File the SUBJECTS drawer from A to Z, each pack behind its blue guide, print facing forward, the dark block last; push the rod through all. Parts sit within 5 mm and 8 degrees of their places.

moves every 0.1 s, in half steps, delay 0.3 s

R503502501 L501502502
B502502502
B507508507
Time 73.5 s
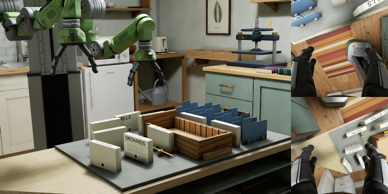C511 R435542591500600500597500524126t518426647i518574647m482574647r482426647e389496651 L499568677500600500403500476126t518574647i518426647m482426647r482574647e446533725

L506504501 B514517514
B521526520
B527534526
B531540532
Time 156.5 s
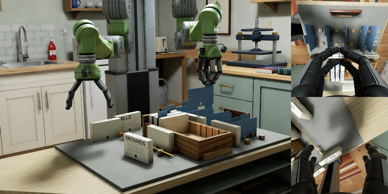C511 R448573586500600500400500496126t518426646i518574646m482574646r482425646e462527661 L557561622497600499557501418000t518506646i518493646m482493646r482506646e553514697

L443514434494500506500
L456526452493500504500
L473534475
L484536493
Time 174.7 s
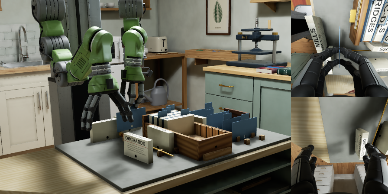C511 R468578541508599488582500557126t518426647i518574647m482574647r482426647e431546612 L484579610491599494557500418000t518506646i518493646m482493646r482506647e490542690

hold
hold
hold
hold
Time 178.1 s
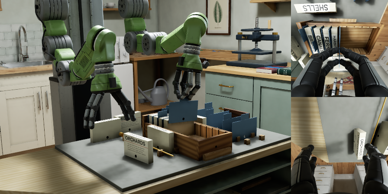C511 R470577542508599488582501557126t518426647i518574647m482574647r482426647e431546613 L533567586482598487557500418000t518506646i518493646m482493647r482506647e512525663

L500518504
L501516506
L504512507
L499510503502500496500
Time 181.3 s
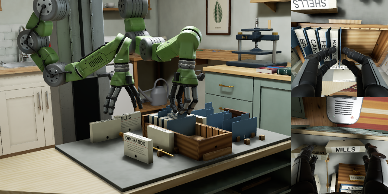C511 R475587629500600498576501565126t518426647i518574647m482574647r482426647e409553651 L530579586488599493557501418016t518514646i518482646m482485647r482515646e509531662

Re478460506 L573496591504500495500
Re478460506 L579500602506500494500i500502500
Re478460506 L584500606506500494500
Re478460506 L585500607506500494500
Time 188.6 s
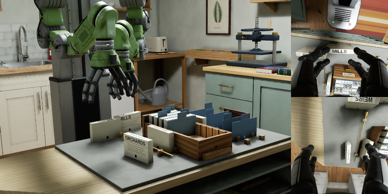C511 R466560558500600500576500565126t518426647i518574647m482574647r482426647e428522621 L475574634500600500575500566057t518542647i518469647m482467647r482531647e489534709

Lt500487500i500505500m500506500r500495500
Lt500490500i500501500m500502500r500499500
Lt500497499i500508498m500509498r500492498
Lt500497500i500501500m500502500r500499500
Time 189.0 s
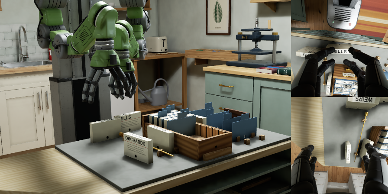C511 R466560558500600500576500565126t518426647i518574647m482574647r482426647e428522621 L475574634500600500575500566030t518528647i518482647m482481647r482518647e489534709

Lt500497499i500502499m500502499r500498499
Lt500493498i500505498m500505498r500495498
L504502502t500499500i500500501m500499500r500501500
L507502503t500500501i500498501m500497501
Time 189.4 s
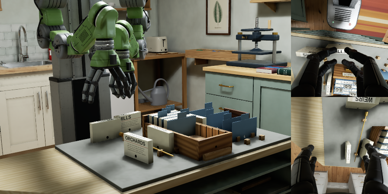C511 R466560558500600500576500565126t518426647i518574647m482574647r482426647e428522621 L475574634500600500575500566017t518519647i518486646m482486646r482514646e489534709

L514502503t500501501
L522502505r500502501
R501500506 L529502505i500499500
R502502508 L536502506
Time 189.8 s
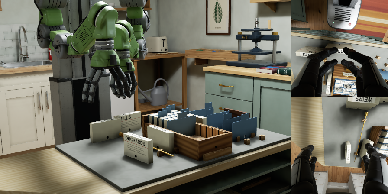C511 R466560558500600500576500565126t518426647i518574647m482574647r482426647e428522621 L476574634500600500575500566013t518516646i518487646m482487646r482513646e489534709

R504508521e491502508 L546502507
R505514542 L555502506
R510522569 L563502506
R512534596 L571502508
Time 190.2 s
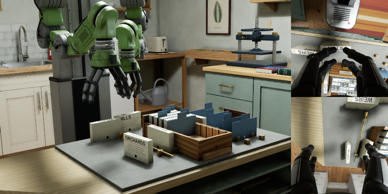C511 R467560559500600500576500565126t518426647i518574647m482574647r482426647e428522621 L482574634500600500575500566015t518516647i518485646m482484647r482515646e489534710

R515542615 L576500509
R518546628 L581500509
R518550637501498502500 L584502507
R518552637 L588502505
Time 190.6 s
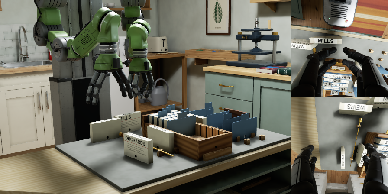C511 R468565572500600499576500565126t518426647i518574647m482574647r482426647e424527631 L495574635500600500575500566015t518516647i518485646m482484647r482515647e488533711

R517552635 L589502506
R519550634 L587500508
R517546623 L585500509
R514540607 L587500508
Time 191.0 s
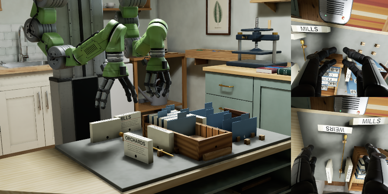C511 R472575601500600498575501566126t518426647i518574647m482574647r482426647e415536646 L513574636499600500575501566015t518516647i518485646m482484647r482515647e489532707

R513530581 L587502508
R509520553 L586502506
R507512531 L584502507
R504508514 L584500507
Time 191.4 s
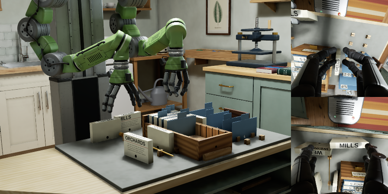C511 R475585629499600498575501566126t518426647i518574647m482574647r482426647e406543652 L534573637499600500575501566015t518516647i518485646m482484647r482515647e495530700

L580500507
L574502506
Re488502503 L569502505e531484478
L561500507
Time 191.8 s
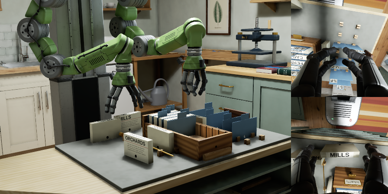C511 R476587634500600499575501566126t518426647i518574647m482574647r482426647e406544652 L550573638499600500575501566015t518516647i518485646m482484647r482515647e501529695

L553500505
L543502504
L534502505
L525500503
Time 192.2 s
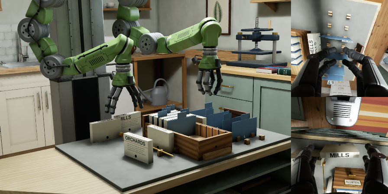C511 R476587634500600500575500566126t518426647i518574647m482574647r482426647e406544652 L565573639499600500575500566015t518516647i518485646m482484647r482515647e510526690

L518502503
L511502503
L507502503
L502502503
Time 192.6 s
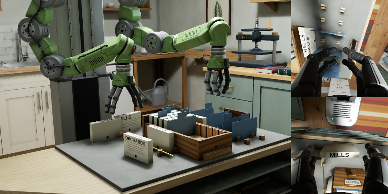C511 R476587634500600500575500566126t518426647i518574647m482574647r482426647e406544652 L573573639500600500575500566015t518516647i518485646m482484647r482515647e515525688

hold
hold
hold
R501504502
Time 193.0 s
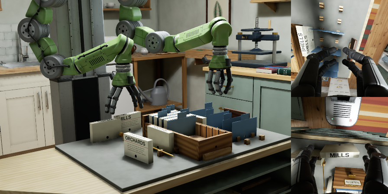C511 R476587634500600500575500566126t518426647i518574647m482574647r482426647e406544652 L574573640500600500575500566015t518516647i518485646m482484647r482515647e516525687

R501512502502500499500
R502522503
R502528503
R501530502t500503500i500497500m500497500r500503500
R501522502t500508500i500492500m500492500r500509500
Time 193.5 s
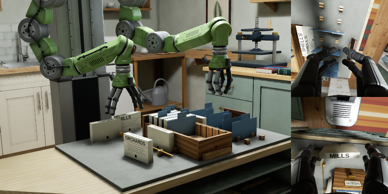C511 R476589634500600501575500566126t518426647i518574647m482574647r482426647e405545652 L574573640500600500575500566015t518516647i518485646m482484647r482515647e516525687

R499512503t500512500i500489500m500489500r500511500
Rt500510500i500489500m500493500r500505500
Rt500507500i500499500m500499501r500500501
Rt500497501i500499501m500493503r500507503
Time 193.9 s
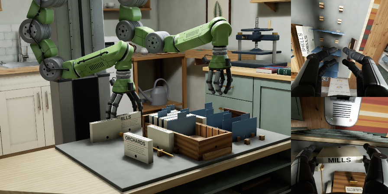C511 R476594634500600501575500566120t518432647i518568647m482569647r482430647e405547652 L574573640500600500575500566015t518516647i518485646m482484647r482515647e516525687

Rt500499502i500493503m500487504r500514504
Rt500502502i500488503m500483504r500518504
R501496502t500505501i500489502m500483503r500518503
R502480503
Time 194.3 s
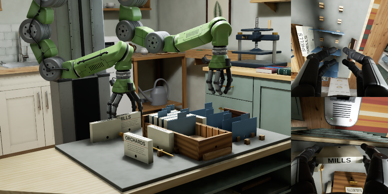C511 R476594634500600501575500566109t518437648i518563648m482569647r482430647e405547652 L574573640500600500575500566015t518516647i518485646m482484647r482515647e516525687

R502462503r500517503
R501438502
R501420502
R502412503
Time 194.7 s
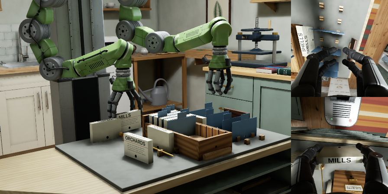C511 R476591634500600501575499566093t518442649i518551650m482568647r482432647e405546652 L574573640500600500575500566015t518516647i518485646m482484647r482515647e516525687

R504412502
R508420498498494501500
R513434494498486501500
R521458485500474500500
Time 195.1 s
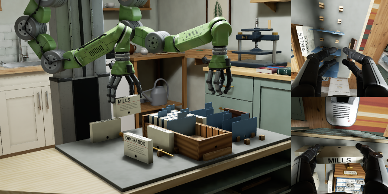C511 R476574634501600501575499566092t518442649i518550650m482568647r482432647e407539652 L574573640500600500575500566015t518516647i518485646m482484647r482515647e516525687

R530480477500460500500
R542494465500444500500
R553498453499428498500e539474483 Le493502497
R564500444499412498500e549476477 Le493504497
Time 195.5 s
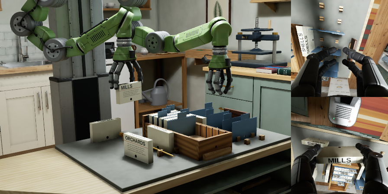C511 R479562631500600500565500576092t518442649i518550650m482568647r482432647e411527651 L574573640500600500575500566015t518516647i518485646m482484647r482515647e516525687

R572500437499400498500e562488467
R576502432499394498500e566484462 Le493504497
R579500430499390498500
R581500429498390497500
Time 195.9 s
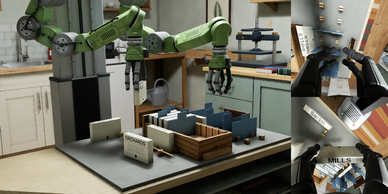C511 R491561620499600501512499599092t518442649i518550650m482568647r482432647e422522647 L574573640500600500575500566015t518516647i518485646m482484647r482515647e516526687

R580500427498390497500
R580500427500388496500
R578500428500388496500e530484469 Le493490497
R577500431498392497500
